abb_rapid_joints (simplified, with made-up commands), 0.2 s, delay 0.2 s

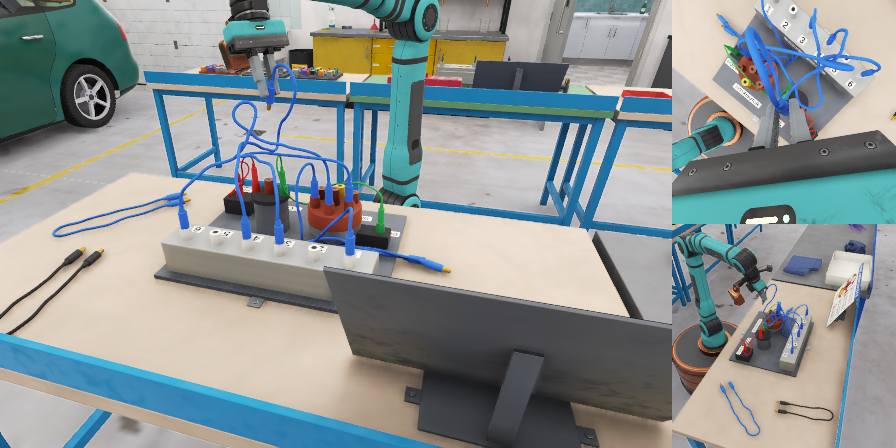R joints 27 -5 89 21 93 99, 585 -175 319, 20 30 -93, 83 -55 0, 15. Base. Camera 1303 220 485, -81 -29 -50, -34 94 0
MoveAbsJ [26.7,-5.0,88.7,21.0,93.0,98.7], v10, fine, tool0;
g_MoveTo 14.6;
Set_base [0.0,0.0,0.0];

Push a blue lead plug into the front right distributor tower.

MoveAbsJ [28.7,-18.7,111.6,36.4,72.5,108.8], v500, fine, tool0;
g_MoveTo 0.4;
Set_base [0.0,0.1,0.0];
